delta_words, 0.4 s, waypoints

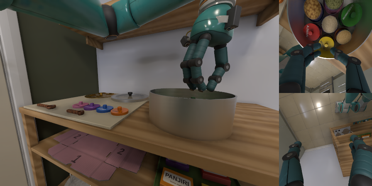R 388 -100 -170, 0 100 1, -82 -1 57, 126, tips 0 -75 146, 12 74 147, -12 74 147. L 148 11 213, -5 100 -2, 96 6 29, 23, tips 0 21 146, 12 -20 147, -12 -19 147. Base. Head 34 9. Camera 121, 0 15 99, 100 0 0

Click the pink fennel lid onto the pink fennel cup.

R right 0 L left 135 up 4 away 58 ccw 10 close 1t500499500i500500500m500500500 B500500500
